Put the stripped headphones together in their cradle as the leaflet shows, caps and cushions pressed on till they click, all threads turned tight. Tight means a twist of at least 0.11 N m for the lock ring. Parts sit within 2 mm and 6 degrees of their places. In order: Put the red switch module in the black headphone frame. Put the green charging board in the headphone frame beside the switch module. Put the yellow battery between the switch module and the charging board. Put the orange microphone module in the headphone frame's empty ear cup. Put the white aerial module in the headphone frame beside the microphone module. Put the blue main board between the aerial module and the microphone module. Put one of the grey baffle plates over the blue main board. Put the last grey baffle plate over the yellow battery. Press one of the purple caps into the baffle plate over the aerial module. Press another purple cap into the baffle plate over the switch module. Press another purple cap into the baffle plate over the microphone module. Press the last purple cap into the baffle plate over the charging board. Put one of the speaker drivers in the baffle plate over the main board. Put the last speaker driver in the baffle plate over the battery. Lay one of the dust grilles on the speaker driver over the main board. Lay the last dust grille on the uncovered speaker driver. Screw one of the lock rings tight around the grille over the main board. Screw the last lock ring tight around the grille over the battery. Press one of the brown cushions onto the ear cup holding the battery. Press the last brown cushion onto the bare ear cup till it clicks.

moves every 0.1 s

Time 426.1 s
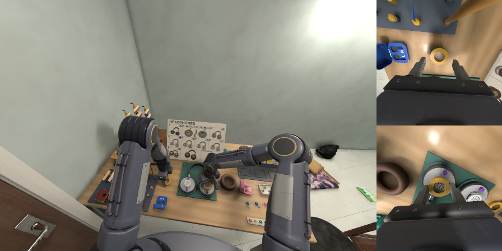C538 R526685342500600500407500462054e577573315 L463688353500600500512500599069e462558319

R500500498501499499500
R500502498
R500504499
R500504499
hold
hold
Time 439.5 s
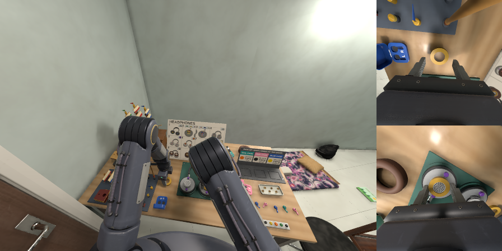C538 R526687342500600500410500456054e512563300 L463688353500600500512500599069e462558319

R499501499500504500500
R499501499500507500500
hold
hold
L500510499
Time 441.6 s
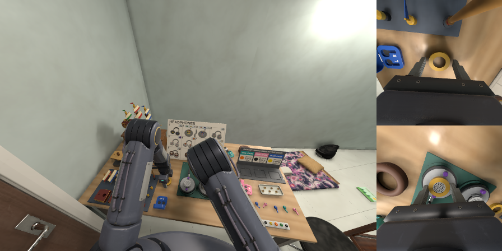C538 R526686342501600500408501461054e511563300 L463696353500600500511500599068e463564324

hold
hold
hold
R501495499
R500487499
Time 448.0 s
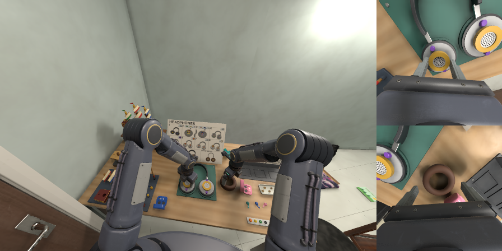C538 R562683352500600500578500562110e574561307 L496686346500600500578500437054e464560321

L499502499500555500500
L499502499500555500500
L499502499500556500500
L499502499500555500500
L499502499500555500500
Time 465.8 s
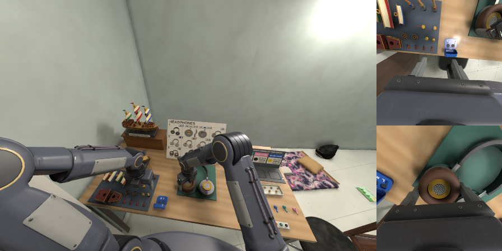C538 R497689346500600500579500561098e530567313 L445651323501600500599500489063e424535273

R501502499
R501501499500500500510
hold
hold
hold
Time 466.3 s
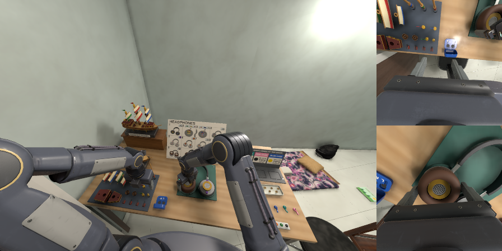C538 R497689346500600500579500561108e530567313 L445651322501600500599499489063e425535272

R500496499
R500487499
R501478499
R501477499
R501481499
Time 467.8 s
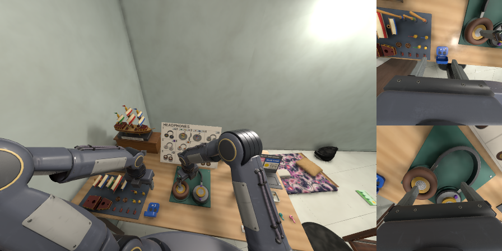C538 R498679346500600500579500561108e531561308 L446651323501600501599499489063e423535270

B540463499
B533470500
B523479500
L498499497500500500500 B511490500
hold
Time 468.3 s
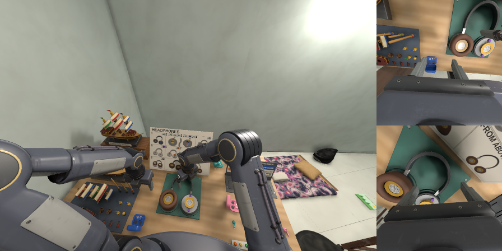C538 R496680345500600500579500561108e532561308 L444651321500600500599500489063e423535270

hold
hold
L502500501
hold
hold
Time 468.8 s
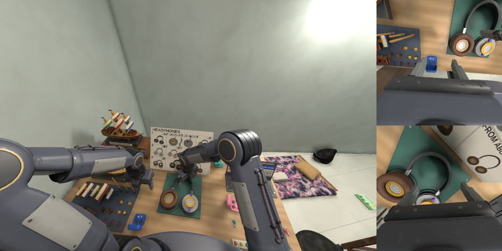C538 R497680346500600500579500561108e533561309 L445651322500600500599500489063e424535272

hold
R501487499
R501472499
R502455500500504500500
R506446502500508500500
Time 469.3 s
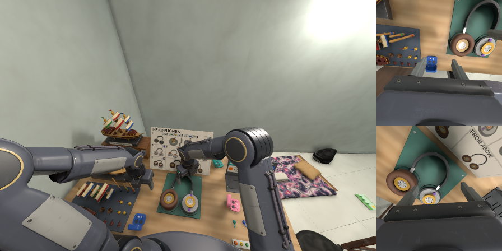C538 R497666346500600500581500558108e536556305 L445651322500600500599500489063e425535272

R517445508500514500500
R529452514500519500500
R543465521500524500500
R551479525500526500500
R556488528499529500500
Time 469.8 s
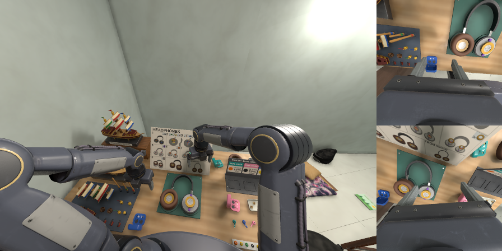C538 R513648355500600500596500528108e547547298 L445651322500600500599500489063e425535272

R558491529500531500500
R557492529500532500500
R558492529500534500500
R556493529500534500500
R557493529500534499500
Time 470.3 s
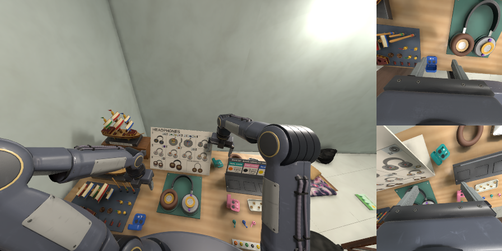C538 R542644371499600500595501470108e555550302 L445651322500600500599500489063e424535272

R557492529500533499500
R556492529501532500500
R556493529501530500500
R556496528500528500500
R550506525500524500500
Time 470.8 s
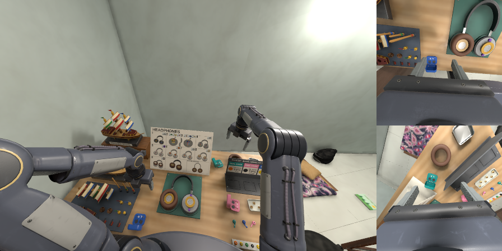C538 R574641388499600499561500421108e563562311 L445651322500600500599500489063e424535272

R543519522500521499500
R530536515501518499500
R517550508501514500500
R507558503501508500500
R502561501
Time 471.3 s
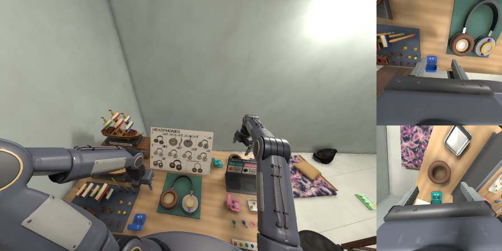C538 R585664394500600500540500408108e568579321 L445651322500600500599500489063e424535271

R499555499
R499547498500500500500
R500532499
R500519499
R500509499
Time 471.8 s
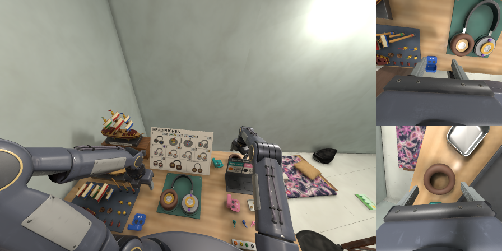C538 R585683394500600500540500408108e569590325 L445651322500600500599500489063e424535271

R500504499
hold
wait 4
R499498499
hold
R499499499
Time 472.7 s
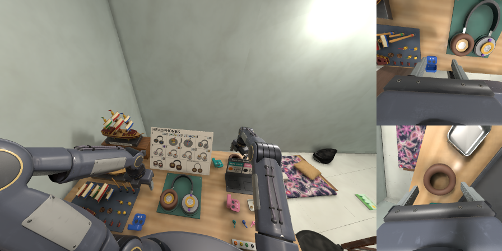C538 R585683394500600500540500408108e569590325 L445651322500600500599500489063e424535272

hold
hold
R501508498
R502517498501501499500
R501524498
R500523499
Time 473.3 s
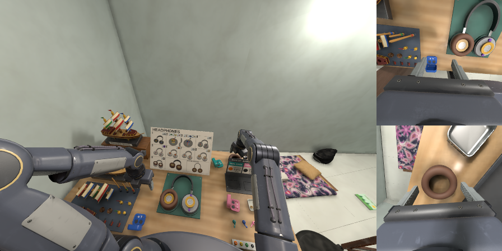C538 R585689394500600500539500408108e569594326 L445651322500600500599500489063e424535272

R500519499
R500511499
R500505499
R500502499
hold
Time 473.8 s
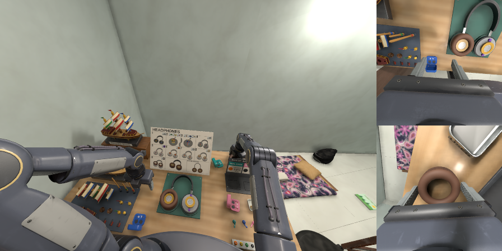C538 R585696394500600500539500408108e569598327 L445651322500600500599500489063e424535271

hold
hold
R500499499500500500480
hold
hold
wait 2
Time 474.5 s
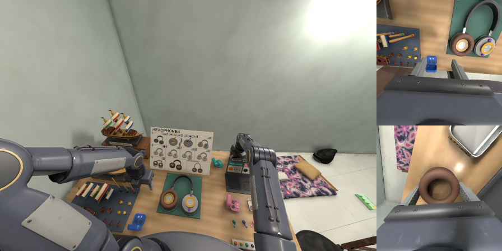C538 R585696394500600500539500408094e569598327 L445651322500600500599500489063e424535272

hold
R500492499
R500479499
R500462499
R500447499
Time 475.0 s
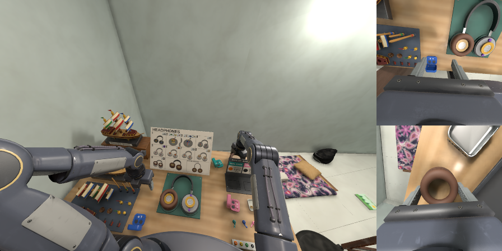C538 R585688394500600500539500408089e569593326 L445651322500600500599500489063e424535271

R500437499500499500497
R500433499500499500496
R496438495499499500509
R489442490
R478457480500498500500
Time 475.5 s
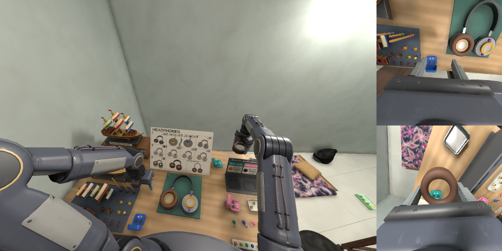C538 R583657392500600500540500409088e567574319 L445651322500600500599500489063e424535271

R466474470500497500500
R457489461500496500500
R452500458499496500500
R451506457499496500500
R451508457500496501500
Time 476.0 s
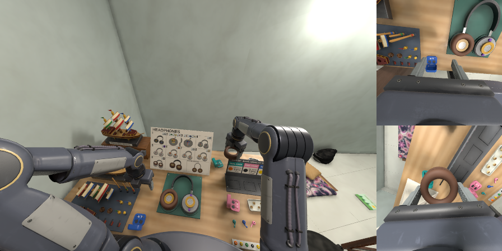C538 R562651374501600500546500411089e558554305 L445651322500600500599500489063e424535272

R450508455500496501500
R451508456499496500500
R450509456499495500500
R450508456500495500500
R451507456500496501500
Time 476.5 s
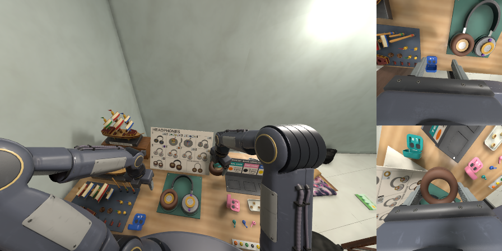C538 R537656351501600501553500415089e548544293 L445651322500600500599500489063e424535272

R451507456499496501500
R451508456499495500500
R451509457500495500500
R453514459500496501500
R457523461499497501500
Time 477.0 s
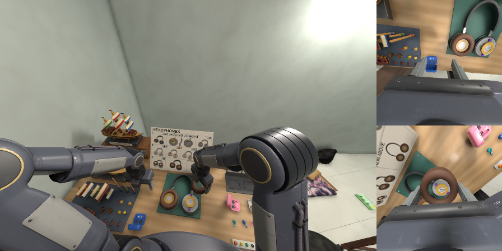C538 R512661329500600500560500420089e535541285 L445651322500600500599500489063e425535272

R465532468499497500500
R477539479500498500500
R489535490
R497527495500499501500
R500515498
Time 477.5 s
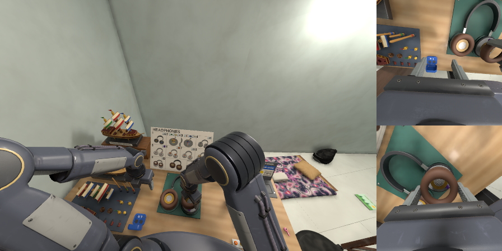C538 R501678319500600500562500422089e521549290 L445651322500600500599500489063e425535272

R501507499
hold
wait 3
R501500499
R502500499
hold
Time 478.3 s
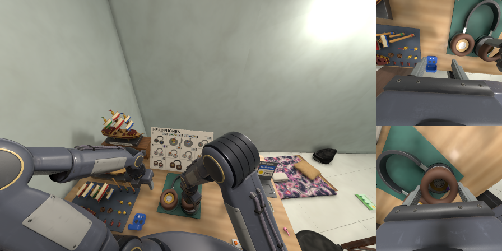C538 R501680319500600500563500422089e520550292 L445651322500600500599500489063e425535272

hold
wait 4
R500502499
R499506499
R500509499
R500511499
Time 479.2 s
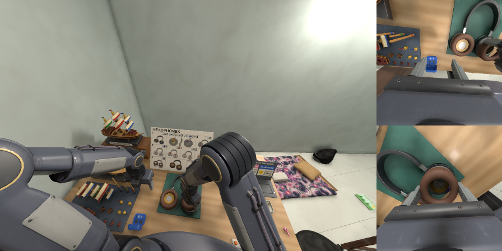C538 R501682319500600500562500422090e519552293 L445651322500600500599500489063e425535272

R500512499
R501512499
R501510499
R500507499
R500506499
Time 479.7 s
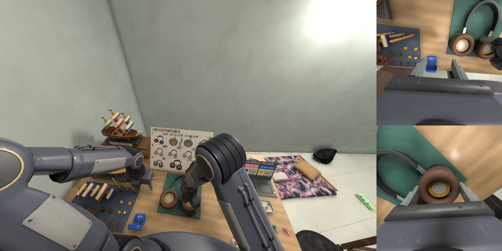C538 R501688319500600500562500422097e517556296 L445651322500600500599500489063e425535272

R501508499
R500509499
R501511499
hold
R501511499
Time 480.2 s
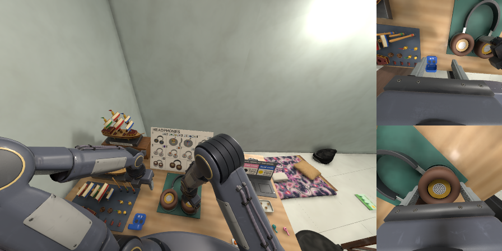C538 R501689320500600500562500422098e516557297 L445651323500600500599500489063e425535273

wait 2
R500506499
R500503499
R500501499
R500500499500500500510
hold
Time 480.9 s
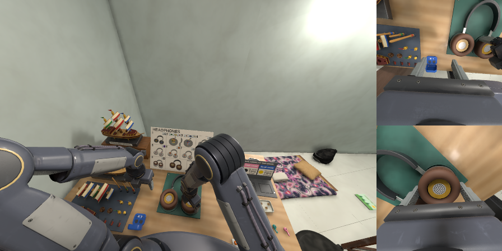C538 R501688319500600500562500422099e516556297 L445651322500600500599500489063e425535272

hold
hold
hold
hold
R501498499
R502488499
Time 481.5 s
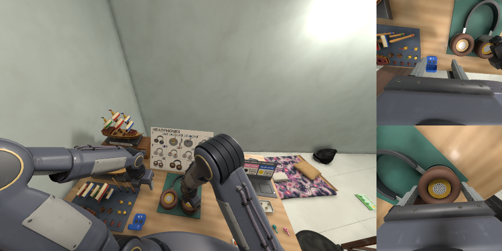C538 R501689319500600500562500422109e516556297 L445651322500600500599500489063e425535272

R504477498500499500500
R515471494501495500500
R530470491501490500500
R545470487500483500500
R553468485499478500500
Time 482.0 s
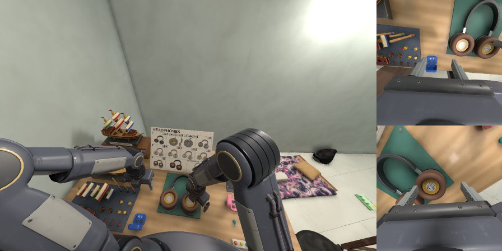C538 R509676317500600501570501429109e530545289 L445651322500600500599500489063e425535272

R556469483500475500500
R557469483500473499500
R558469482500472499500
R556469483500474499500
R551472485500478499500
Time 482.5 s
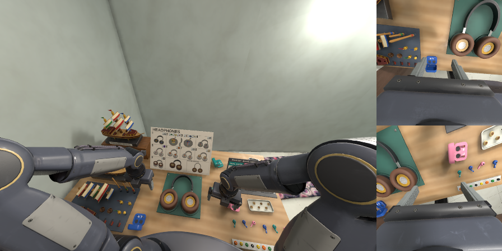C538 R537660309500600500595501468109e562534272 L445651322500600500599500489063e424535272

R544476487500484499500
R533482490499490499500
R521489494499494500500
R510494497
R503498499
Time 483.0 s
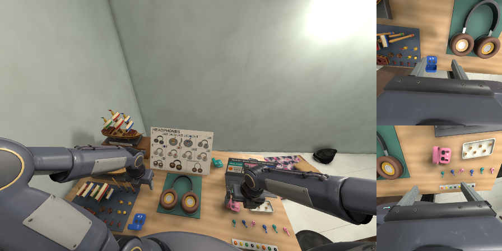C538 R555651305499600500599501489109e574533257 L445651322500600500599500489063e424535272

hold
hold
hold
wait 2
R499500499
hold
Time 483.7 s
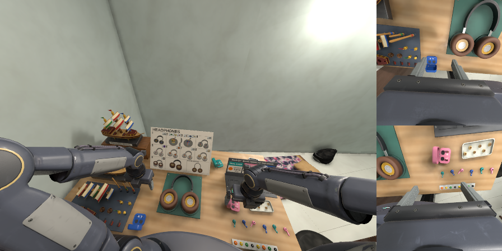C538 R555651305500600500599500489109e574533257 L445651322500600500599500489063e424535272

hold
hold
hold
hold
R500499499
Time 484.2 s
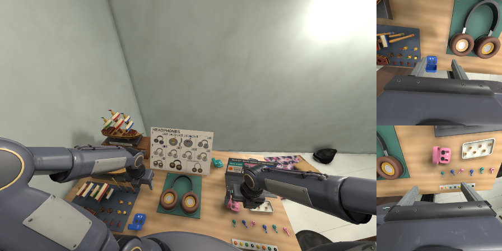C538 R555651305500600500599500489109e574533257 L445651322500600500599500489063e424535272

hold
hold
hold
hold
hold
